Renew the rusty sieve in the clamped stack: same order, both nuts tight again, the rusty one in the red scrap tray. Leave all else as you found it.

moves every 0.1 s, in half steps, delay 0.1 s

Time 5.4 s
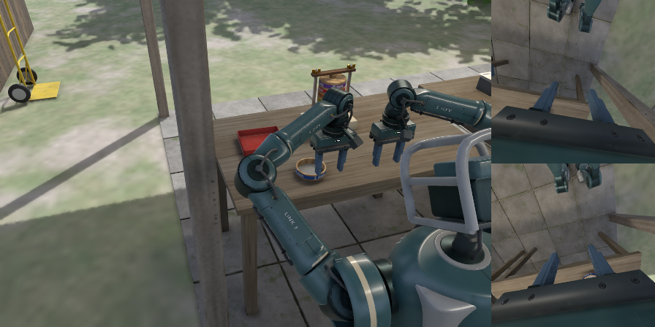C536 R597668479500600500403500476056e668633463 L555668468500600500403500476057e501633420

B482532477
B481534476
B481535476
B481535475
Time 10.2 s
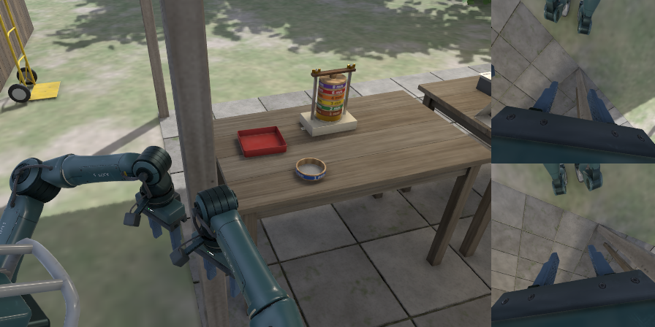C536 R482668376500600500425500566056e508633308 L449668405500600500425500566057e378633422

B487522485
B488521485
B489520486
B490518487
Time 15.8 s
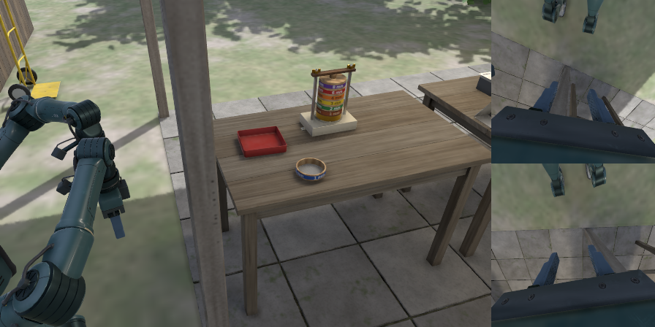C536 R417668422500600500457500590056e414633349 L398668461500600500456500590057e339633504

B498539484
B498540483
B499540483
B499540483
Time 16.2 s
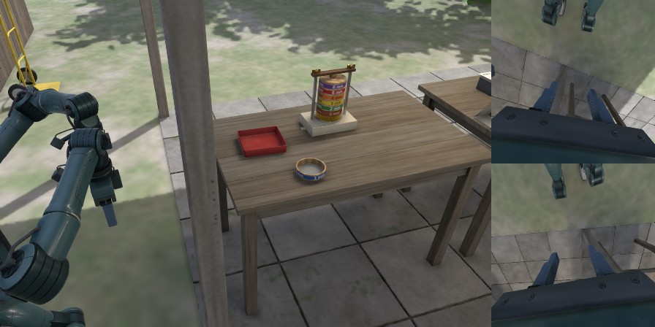C536 R410668432500600500461500592056e404633360 L393668472500600500461500592057e337633518

B499541483
B498541483
B498540483
B499540483
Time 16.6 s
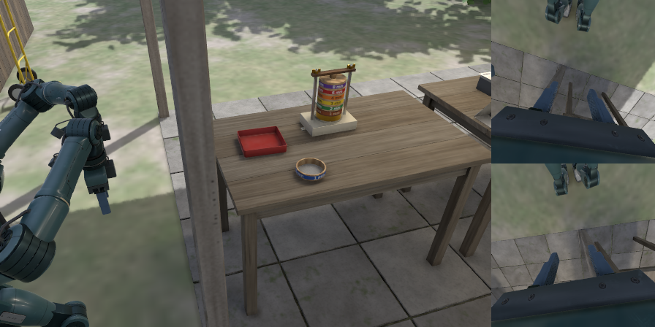C536 R403668443500600500466500594056e394633371 L389668484500600500466500594057e335633533

B499541483
B499541483
B499541483
B498540483
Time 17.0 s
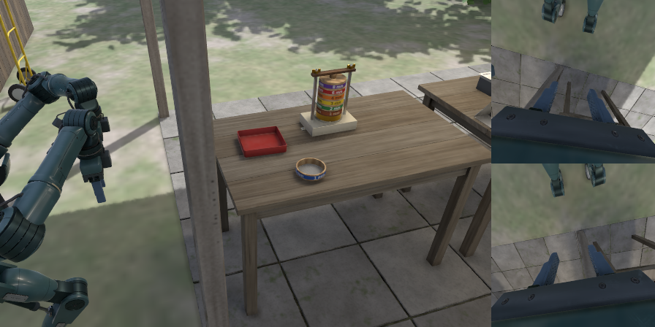C536 R398668454500600500471500596056e384633383 L385668496500600500471500596057e334633548

B498540483
B499540483
B499540483
B499539484
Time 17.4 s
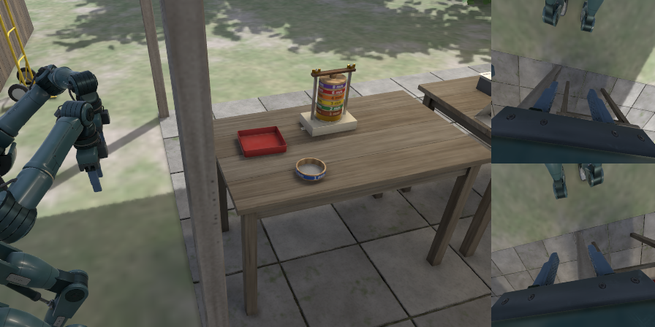C536 R393668465500600500476500597056e375633395 L382668508500600500476500597057e334633562

B498539484
B498539484
B499538484
B499537484
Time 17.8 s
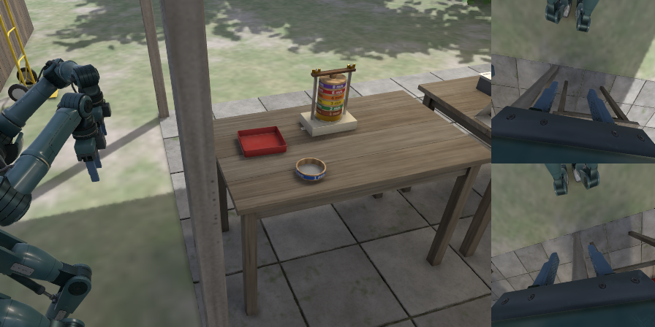C536 R388668477500600500481500598056e367633407 L380668520500600500481500598057e334633576

B499537484
B499537485
B499536485
B498535485
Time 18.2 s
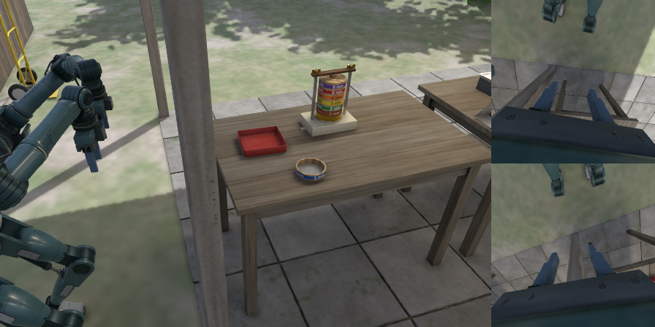C536 R385668487500600500486500599056e361633419 L379668531500600500485500599057e336633590

B498534485
B499534486
B499534486
B499532487
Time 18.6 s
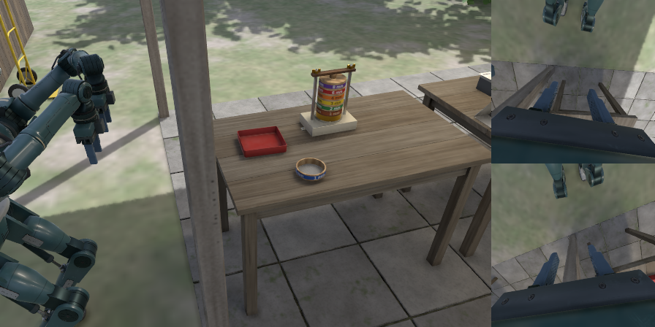C536 R382668498500600500490500600056e355633430 L378668541500600500490500599057e338633602

B499531487
B499531487
B499530487
B499529488
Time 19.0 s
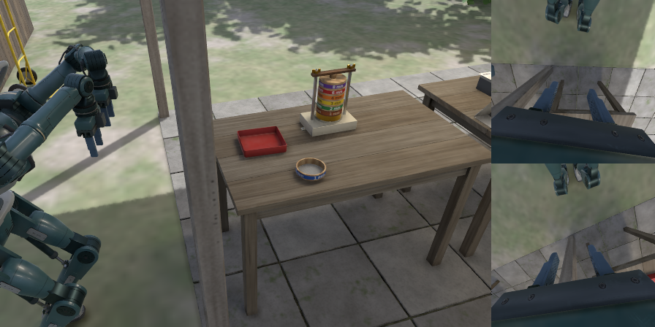C536 R380668506500600500494500600056e351633438 L377668549500600500493500600057e339633610

B499528488
B499526489
B499525490
B499525490
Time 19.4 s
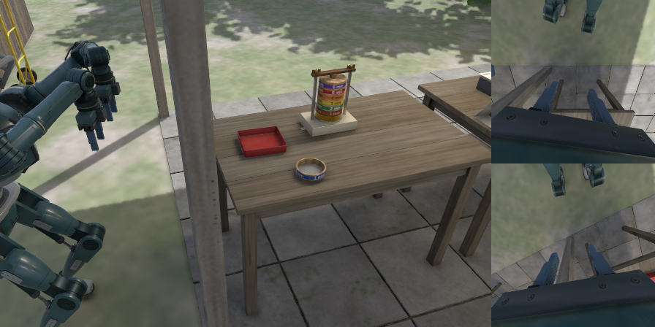C536 R378668515500600500498500600056e346633450 L377668559500600500497500600057e342633622

B499524490
B499522490
B499521491
B499520492
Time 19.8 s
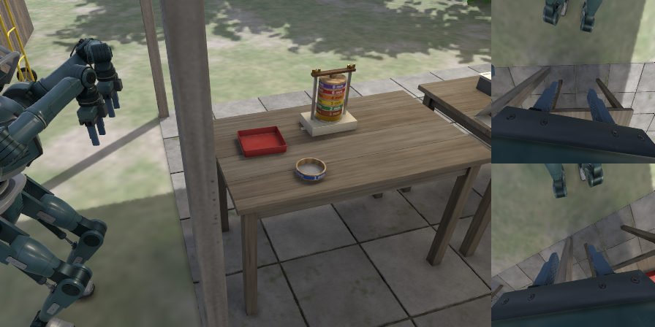C536 R377668522500600500501500600056e343633458 L377668566500600500500500600057e344633630

B499519492
B499518492
B499516493
B499515494
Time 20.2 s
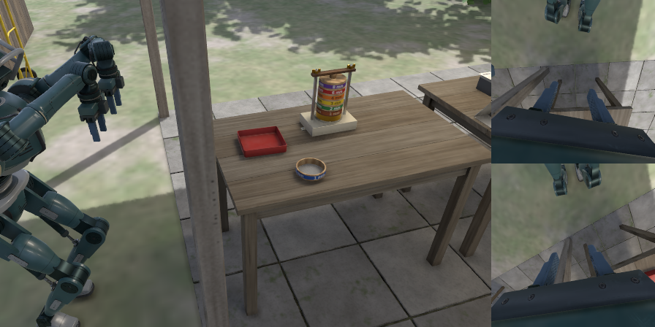C536 R376668527500600500503500600056e341633464 L377668571500600500503500600057e345633636

B500514494
B500513495
B499511495
B499510496
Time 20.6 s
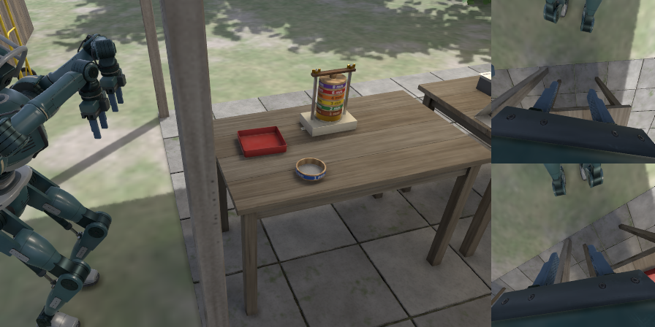C536 R376668531500600500505500600056e339633469 L378668575500600500504500600057e347633641

B500509496
B500508497
B500506497
B500504498
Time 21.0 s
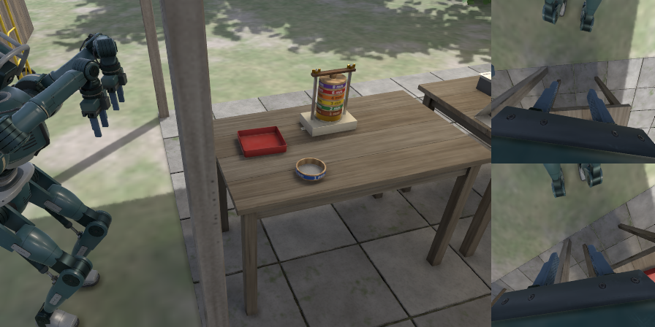C536 R376668534500600500506500600056e338633471 L378668577500600500505500600057e348633643

B500503499
B499502499
hold
B500501500
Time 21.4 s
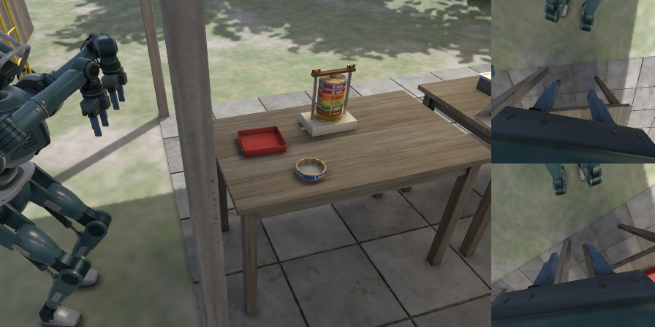C536 R375668534500600500506500600056e338633472 L378668578500600500506500600057e348633644

B501502500
B501504499
B500505498
B500506497
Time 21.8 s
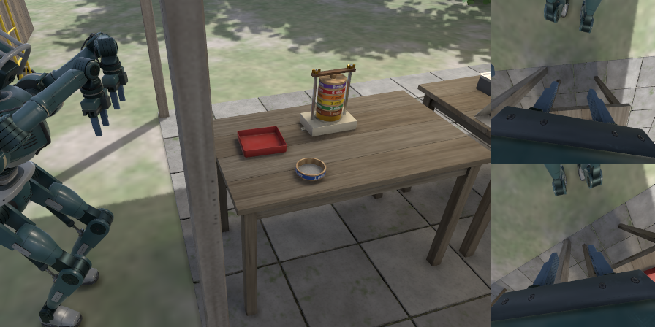C536 R375668535500600500506500600056e338633473 L378668579500600500506500600057e348633646

B500507496
B501509496
B501510496
B501511495
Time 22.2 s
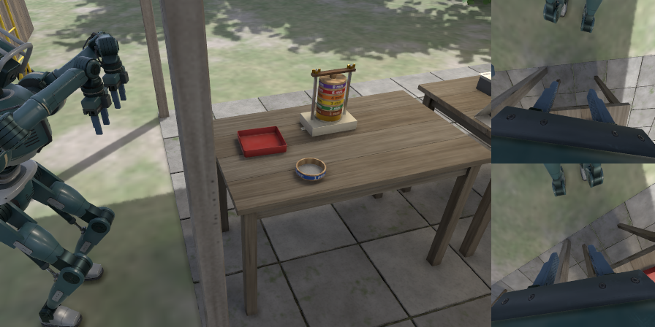C536 R376668537500600500507500600056e337633475 L379668581500600500507500600057e349633647

B500512494
B500514494
B501515494
B501516493
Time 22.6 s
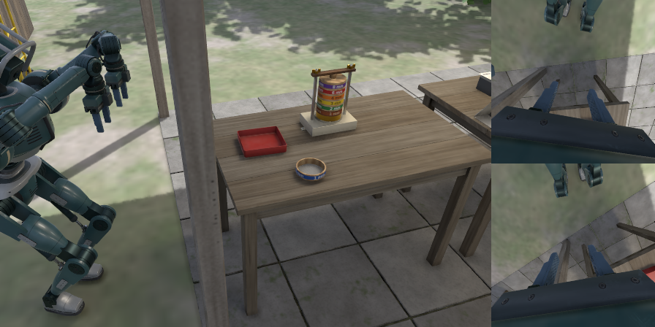C536 R376668542500600500509500600056e336633481 L380668586500600500509500600057e352633653

B501517492
B501519492
B502520491
B502521491
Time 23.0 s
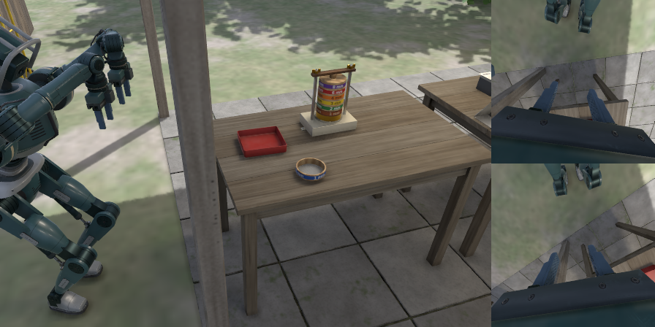C536 R376668547500600500512500599056e335633487 L382668591500600500512500599057e356633659

B501522491
B501523490
B502524489
B502525489
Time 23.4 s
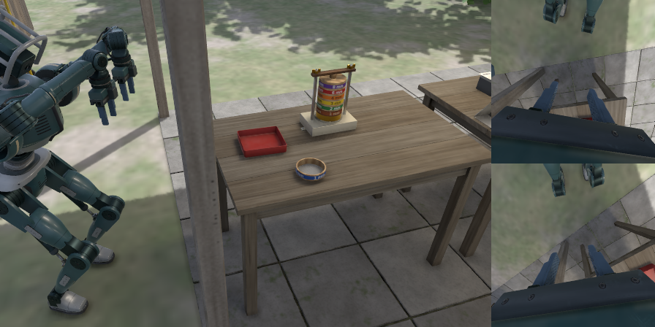C536 R377668554500600500515500599056e334633496 L384668597500600500515500599057e360633666

B502526488
B502527488
B502528488
B502529487
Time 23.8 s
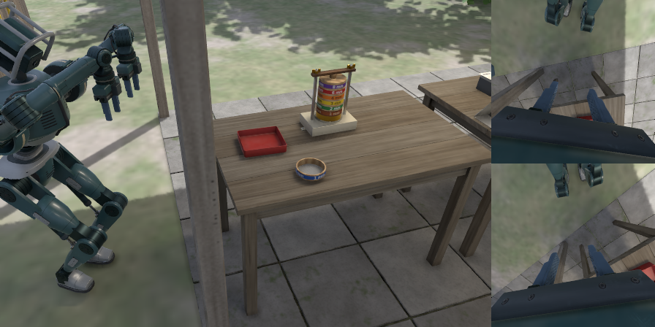C536 R379668562500600500519500598056e334633505 L387668605500600500518500598057e365633675

B502530486
B502531486
B502532486
B502533486
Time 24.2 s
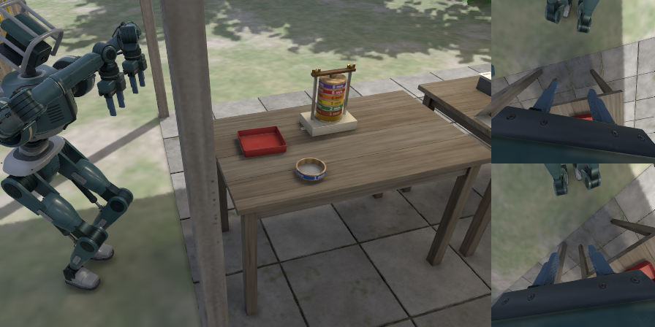C536 R380668571500600500523500597056e333633516 L390668614500600500523500597057e372633684

B502534486
B502534485
B503535484
B503535484
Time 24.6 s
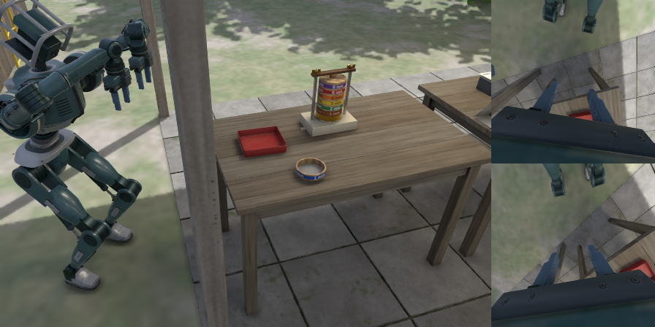C536 R383668581500600500527500596056e333633528 L395668623500600500527500596057e380633694

B502536484
B502537484
B503537484
B503537484
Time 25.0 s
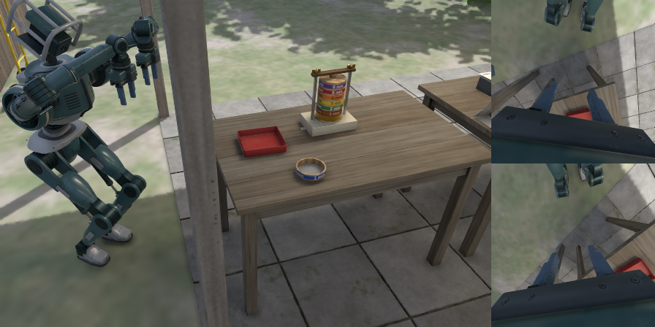C536 R385668590500600500532500595056e333633538 L399668632500600500531500595057e386633702

B503538483
B503539483
B503539483
B503539482
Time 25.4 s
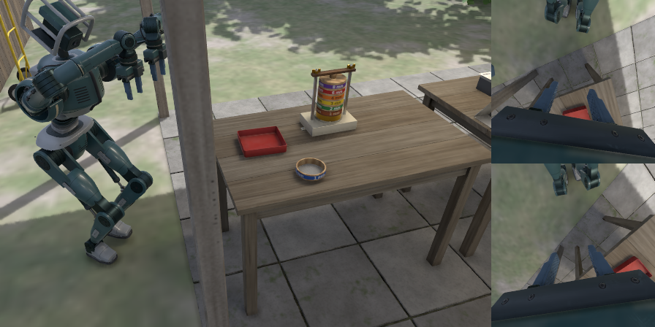C536 R390668602500600500537500593056e335633555 L406668643500600500537500593057e398633715

B503540482
B502540483
B502540483
B503541482
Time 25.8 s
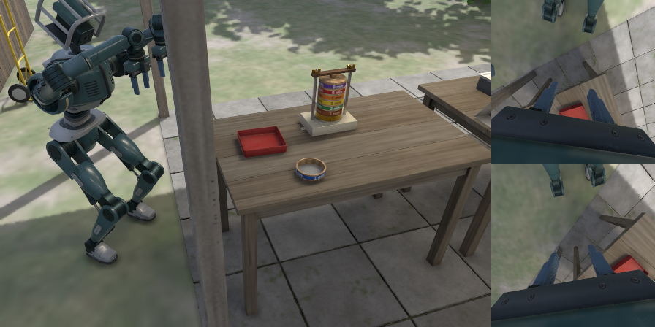C536 R394668614500600500542500591056e337633569 L413668653500600500542500591057e409633726

B503541482
B503541482
B503540482
B503540482
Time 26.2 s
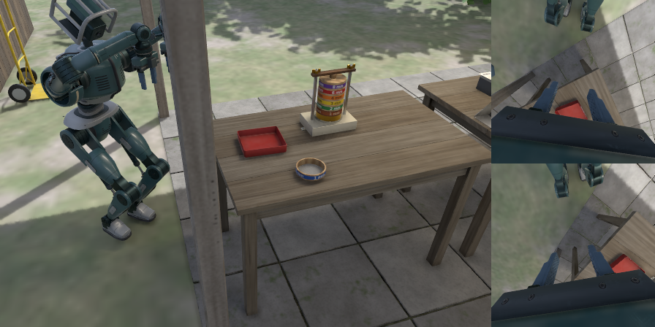C536 R400668625500600500547500588056e340633583 L420668663500600500547500588057e421633736

B503541482
B503541482
B503540482
B503540482
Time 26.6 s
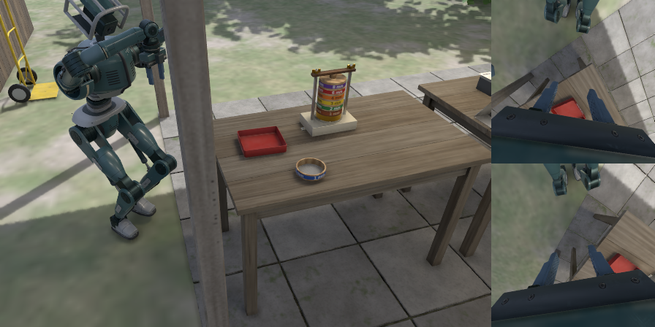C536 R405668634500600500551500586056e343633594 L428668672500600500551500586057e430633743

B503540482
B503540483
B503540483
B503539483
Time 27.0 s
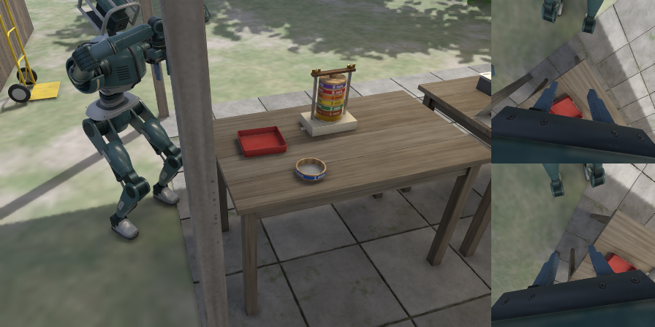C536 R412668645500600500556500583056e348633611 L437668681500600500556500583057e445633754

B503539483
B503538483
B503538483
B502537483
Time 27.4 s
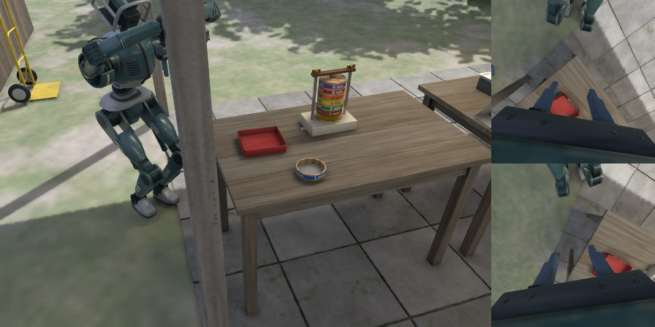C536 R419668654500600500561500579056e353633624 L446668689500600500560500580057e458633761

B502537484
B503536484
B503536484
B502535484
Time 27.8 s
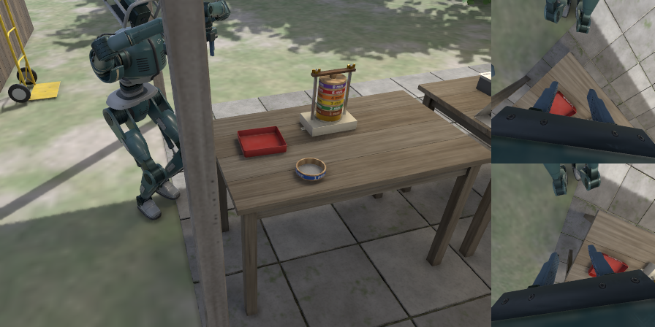C536 R425668662500600500564500577056e357633633 L453668696500600500564500577057e467633766

B502534485
B502533486
B503533486
B503532486
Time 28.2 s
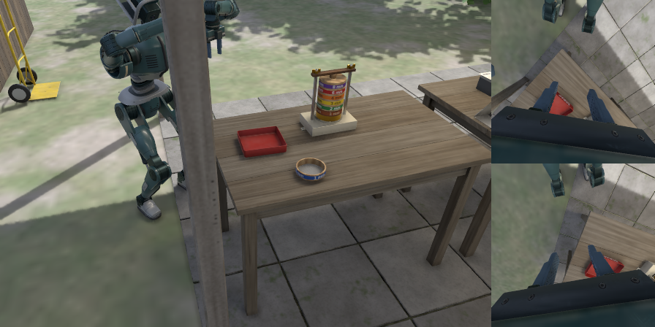C536 R432668671500600500568500573056e364633646 L462668703500600500568500574057e481633773

B502531486
B502531486
B502530487
B502529488
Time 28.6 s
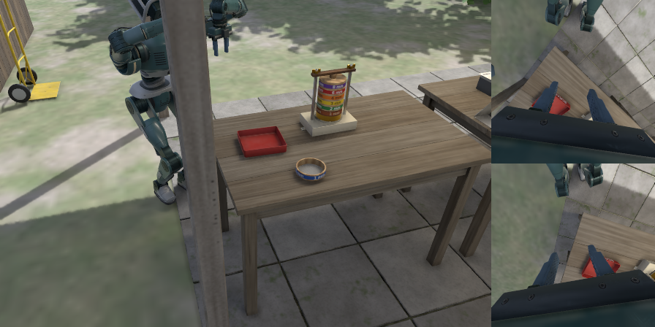C536 R439668677500600500571500570056e369633656 L470668708500600500571500571057e492633778

B502527488
B502526488
B501526488
B501525489
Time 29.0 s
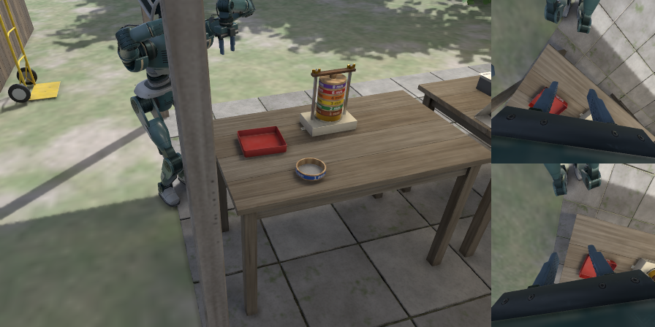C536 R444668683500600500574500568056e374633664 L477668712500600500573500568057e501633781

B501523490
B502522490
B502521491
B501520491
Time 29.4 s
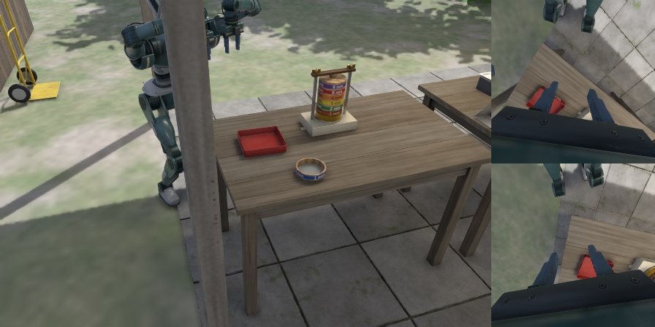C536 R449668687500600500576500565056e379633671 L483668716500600500575500566057e509633784

B501519492
B501518492
B501517493
B501516493
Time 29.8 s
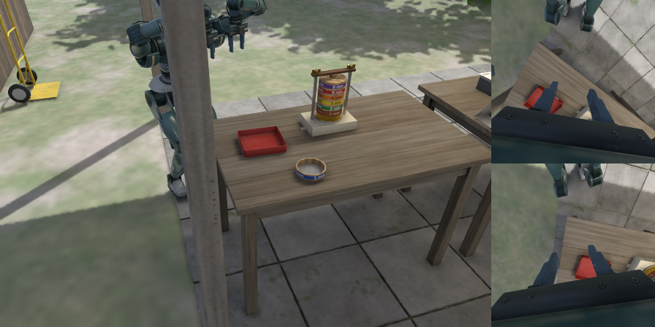C536 R454668691500600500577500563056e382633676 L487668719500600500577500564057e516633786

B501514494
B501513494
B501511495
B501510495
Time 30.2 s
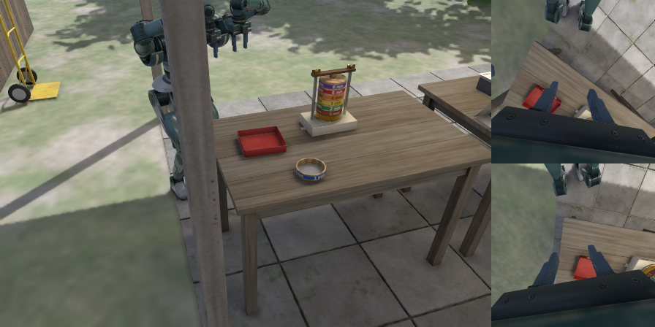C536 R457668693500600500578500562056e385633680 L491668721500600500578500562057e520633787

B500509496
B500508497
B500507497
B501505498
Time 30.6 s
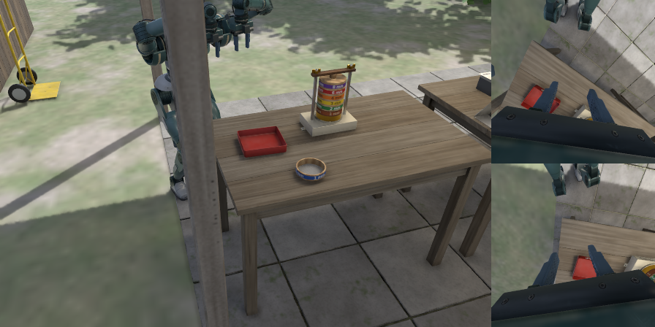C536 R458668695500600500579500561056e387633682 L493668722500600500579500562057e523633788

B501504498
hold
hold
hold
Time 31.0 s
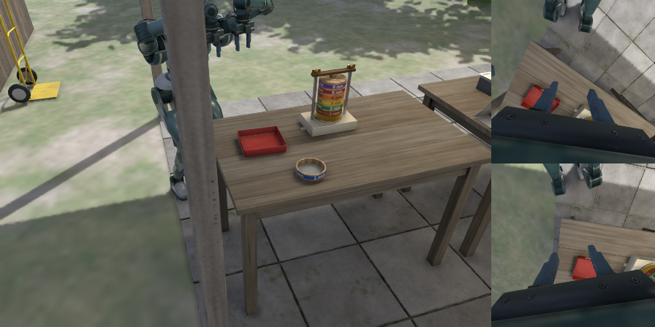C536 R459668695500600500579500561056e388633683 L494668722500600500579500561057e524633788

hold
hold
hold
B501502499
B502504498
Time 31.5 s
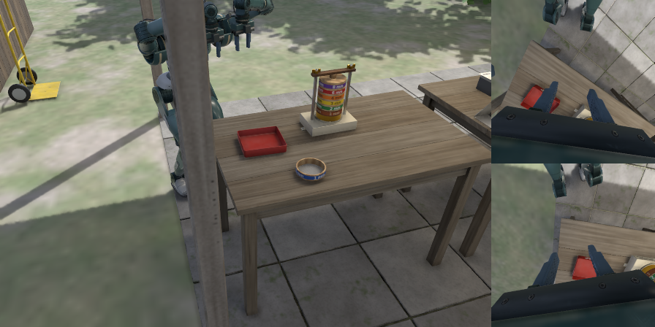C536 R459668695500600500579500561056e388633683 L494668722500600500579500561057e524633788

B504506498
B505509497
B506511496
B508513495
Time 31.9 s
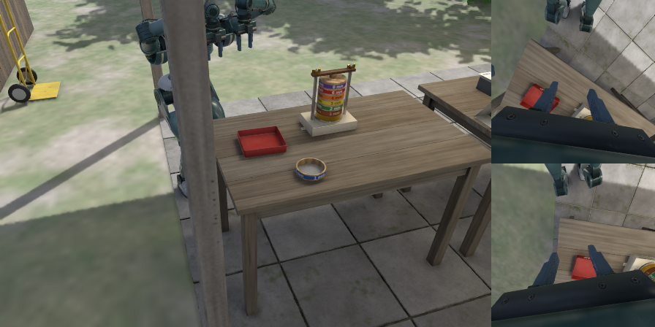C536 R462668695500600500580500560056e391633684 L497668722500600500580500560057e528633788

B509515494
B510518493
B511520492
B513522492
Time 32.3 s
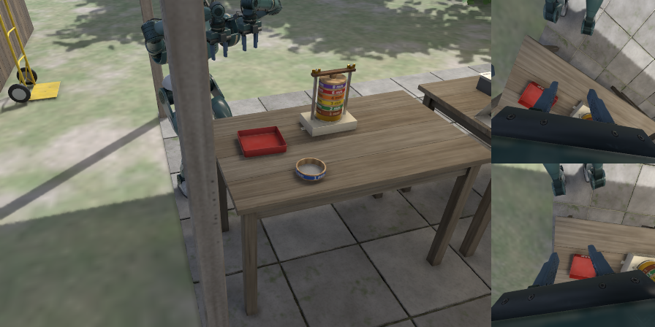C536 R469668696500600500581500558056e397633685 L505668721500600500581500559057e537633786

B514524491
B515526490
B516527490
B517529489
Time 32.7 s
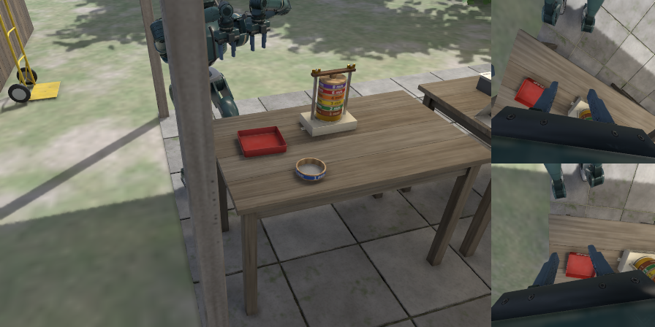C536 R479668695500600500583500556056e407633687 L516668720500600500583500556057e550633784

B518530488
B519532488
B520533488
B521535487
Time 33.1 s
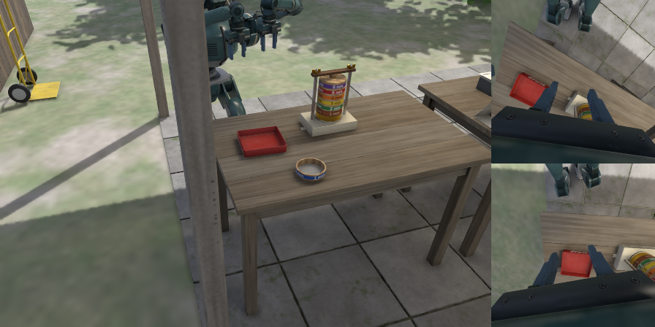C536 R492668695500600500585500553056e420633689 L529668718500600500585500553057e566633781

B521536486
B521537485
B522537486
B523537486
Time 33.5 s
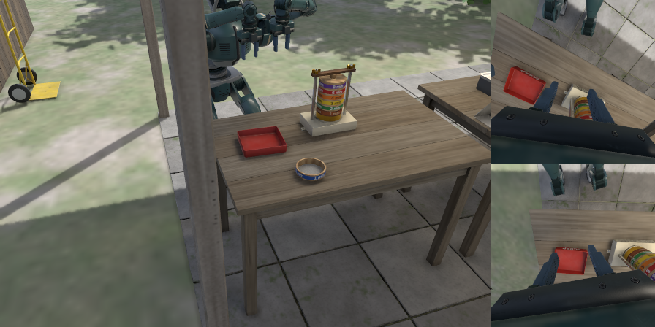C536 R506668693500600500587500549056e434633691 L544668715500600500587500549057e584633776

B523538485
B523539485
B523539485
B523539485
